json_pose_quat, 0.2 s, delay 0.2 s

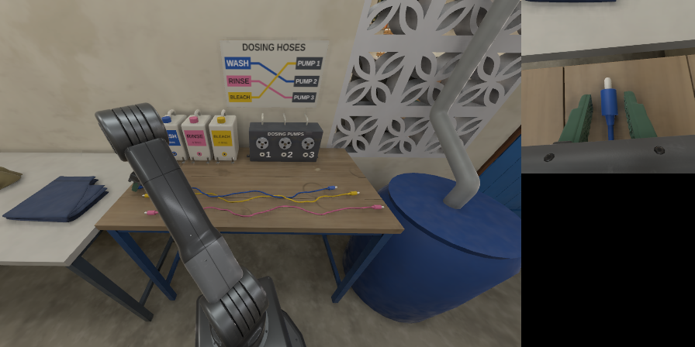R 644 373 19, 16 55 -82, 96 -27 0, 34. Base. Camera -84 -21 553, 77 -20 -61, -26 -97 0
{"arm": {"position": [0.644, 0.373, 0.019], "rotation": [0.181, -0.761, -0.575, -0.241], "gripper": 0.034}, "base": [0.000, 0.000, 0.000]}

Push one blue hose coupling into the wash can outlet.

{"arm": {"position": [0.644, 0.373, 0.016], "rotation": [0.181, -0.761, -0.574, -0.242], "gripper": 0.000}}
